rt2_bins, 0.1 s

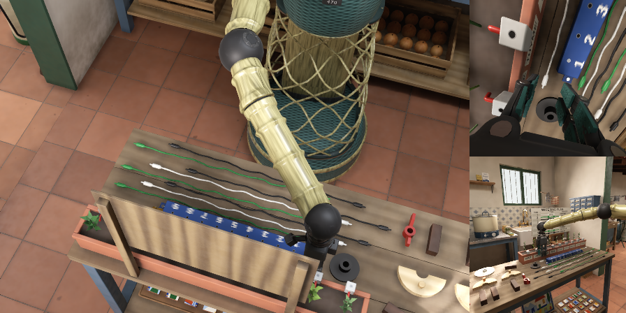R 979 51 881, 1 4 -100, -99 14 0, 44. Base. Camera 1556 -59 2308, -51 -10 -85, -18 98 0

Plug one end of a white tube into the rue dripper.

0 126 128 120 128 128 128 148 128 128 128
